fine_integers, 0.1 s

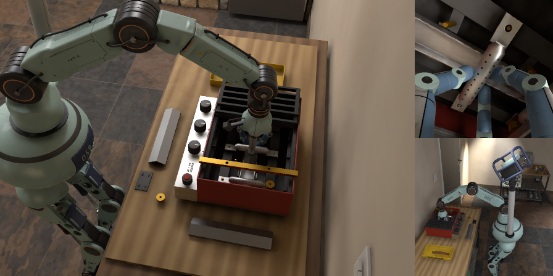R 608 64 924, -3 -3 -100, 0 100 -3, 23, tips 0 -24 147, 15 9 146, -15 9 146. Base. Camera 634 -758 1954, -12 62 -77, 98 20 0
60767,6359,92387,11,-31118,464,2325,0,-2397,14682,1547,881,14595,-1454,900,14571,0,0,0

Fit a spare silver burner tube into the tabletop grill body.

60767,6358,91787,11,-31121,472,811,0,-1738,14446,1509,447,14495,-1345,434,14447,2,1,1
